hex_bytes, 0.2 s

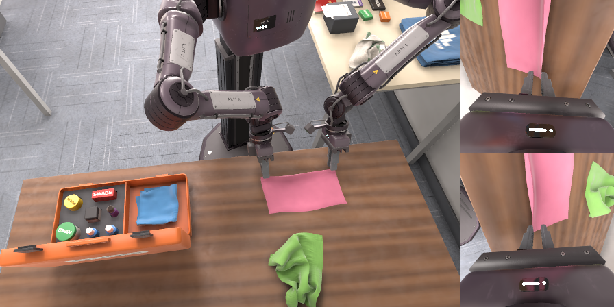R 98 902 456, 13 86 -49, 10 -50 -86, 16. L 318 903 484, 6 87 -50, -10 50 86, 16. Base. Camera 939, -1 86 51, 100 2 0

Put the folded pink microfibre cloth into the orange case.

82880F77486181578DCB280381E7577BF81C752CB6800800800
